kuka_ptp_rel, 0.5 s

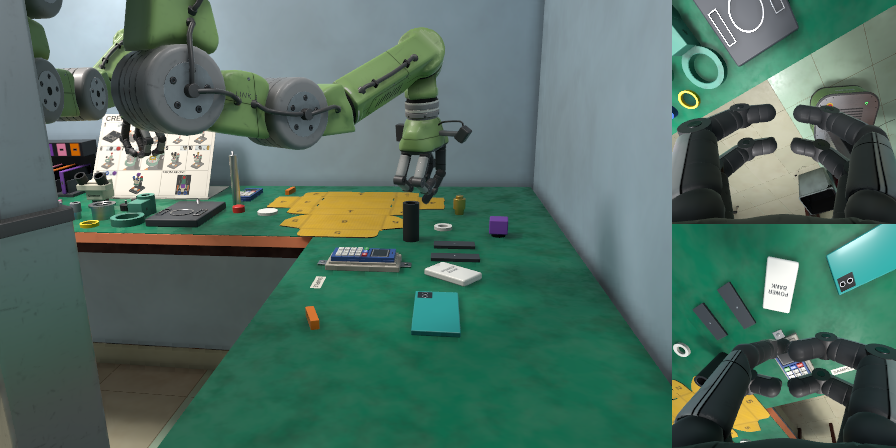R joints 12 -13 78 45 135 130 -56, 532 -283 159, 12 0 -99, -99 3 -12, 0, tips 0 0 147, 18 11 108, -18 11 108, -18 -11 108. L joints 32 -11 85 39 61 -149 113, 448 429 200, 0 0 -100, -10 -100 0, 15, tips 18 16 131, 18 -15 131, -18 -14 130, -18 15 130. Torso joints 706. Base. Camera -392 -739 398, 78 56 -27, 58 -82 -3

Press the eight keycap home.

R: PTP_REL {A1 15.43, A2 -0.04, A3 7.97, A4 -6.85, A5 -8.27, A6 10.53, A7 -9.01}
L: PTP_REL {A1 -0.01, A2 0.09, A3 -0.08, A4 -0.04, A5 -0.02, A6 0.03, A7 -0.01}
L: GRIP(15.2)
